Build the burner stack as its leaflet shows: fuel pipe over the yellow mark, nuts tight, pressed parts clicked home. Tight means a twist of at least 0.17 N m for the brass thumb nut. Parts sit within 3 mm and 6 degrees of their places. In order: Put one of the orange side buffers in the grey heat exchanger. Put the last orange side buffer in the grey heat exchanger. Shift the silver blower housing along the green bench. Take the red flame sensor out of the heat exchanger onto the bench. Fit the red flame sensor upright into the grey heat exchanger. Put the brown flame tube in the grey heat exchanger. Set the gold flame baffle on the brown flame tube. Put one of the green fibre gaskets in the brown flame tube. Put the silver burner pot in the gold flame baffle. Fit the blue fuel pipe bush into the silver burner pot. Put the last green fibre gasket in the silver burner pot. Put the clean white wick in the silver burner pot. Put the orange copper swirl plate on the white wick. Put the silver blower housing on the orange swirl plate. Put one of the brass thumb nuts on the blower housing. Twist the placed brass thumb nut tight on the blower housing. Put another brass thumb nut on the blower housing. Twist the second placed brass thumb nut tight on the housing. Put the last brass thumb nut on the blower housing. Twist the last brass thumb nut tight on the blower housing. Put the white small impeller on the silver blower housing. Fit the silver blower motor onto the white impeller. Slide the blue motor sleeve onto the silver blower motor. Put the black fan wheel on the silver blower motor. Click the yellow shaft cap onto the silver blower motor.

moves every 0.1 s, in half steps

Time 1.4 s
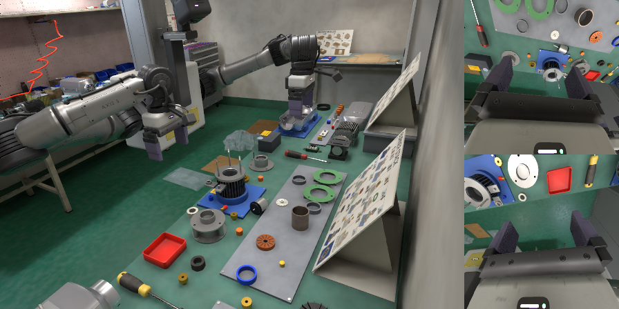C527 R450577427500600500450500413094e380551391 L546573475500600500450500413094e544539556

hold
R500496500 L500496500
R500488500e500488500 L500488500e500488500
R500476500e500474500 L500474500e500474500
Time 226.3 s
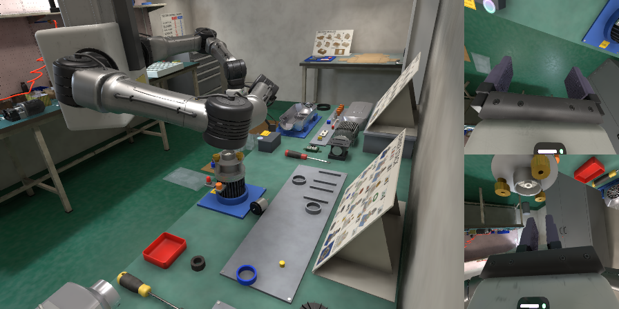C527 R488589474436576489521503402017e491550402 L496598549500600500460500408094e463530620

R556494456507450484500e518418507
R558526456507448482500e512436510
R560552456507448482500e506466508
R560568458509448482500e502496506
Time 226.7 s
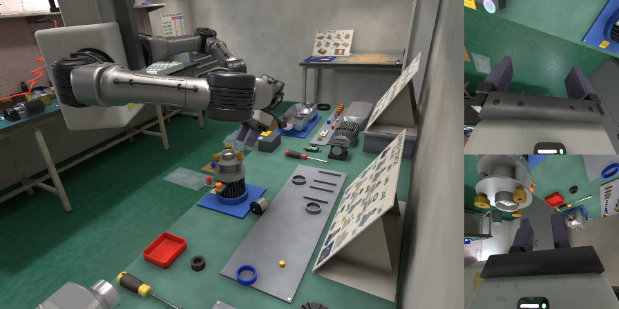C527 R501596464453584472555503416038e494537403 L496598549500600500460500408094e463530620

R555588462507452482500e498522502
R547608468507458484500e496538504
R533620479506470488500
R518620489504484494500
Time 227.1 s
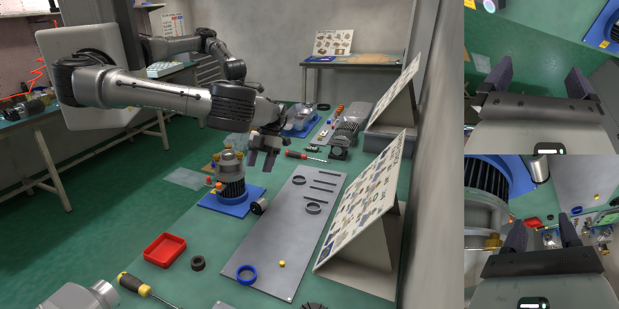C527 R509618458469589466575501434056e493544405 L496598549500600500460500408094e463530620

R506610496
R500594500500498498500
R500572502
R498550502
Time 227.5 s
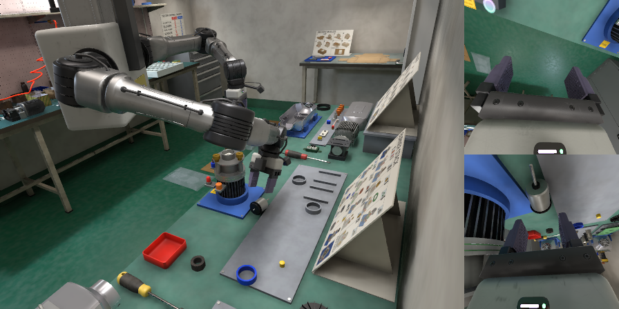C527 R510635458470589466576500435056e491556409 L495598549500600500460500408094e463530620

R500528500
R500512500
hold
hold
hold
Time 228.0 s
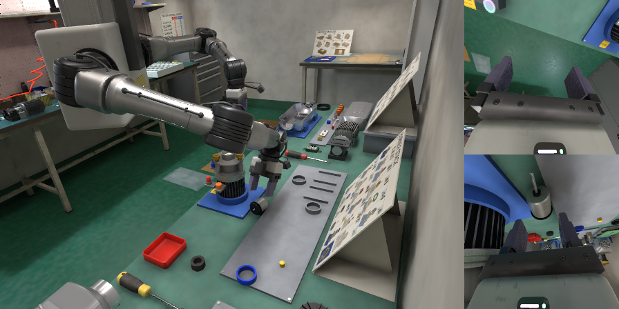C527 R510638458471589466576500435056e491558410 L496598549500600500460500408094e463530620

R498520500
R498540500498502500500
R498548500498502502500
R498542502
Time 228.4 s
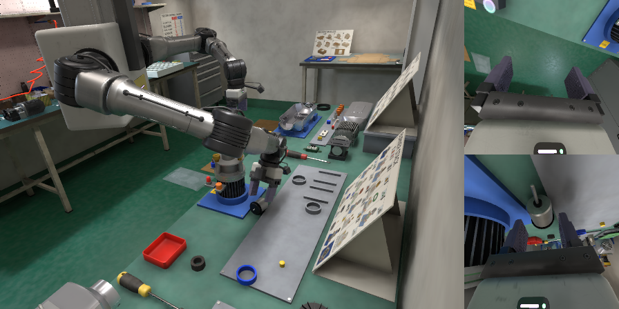C527 R509644458470589465575500434056e490562412 L495598549500600500460500408094e463530620

R500536500
R500530500
R500518500
hold
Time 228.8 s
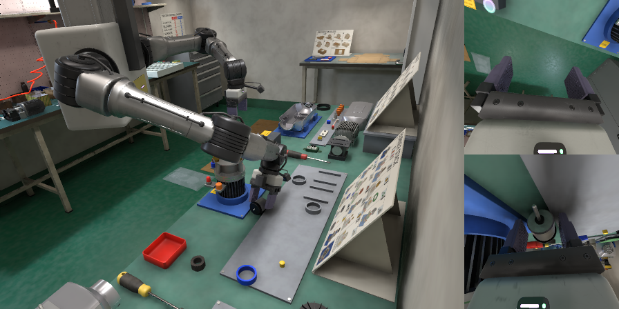C527 R509650458469589465575500434056e489566415 L495598549500600500460500408094e463530620

hold
R502498500500500500460
R500500500500500500460
R500500500500500500460
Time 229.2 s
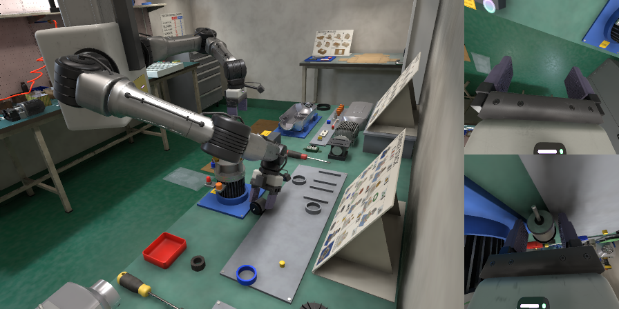C527 R509650458470589465575500434051e489566415 L496598549500600500460500408094e463530620

R500500500500500500460
R500500500500500500460
R500500500500500500490
R500500500500500500490
R500500500500500500490
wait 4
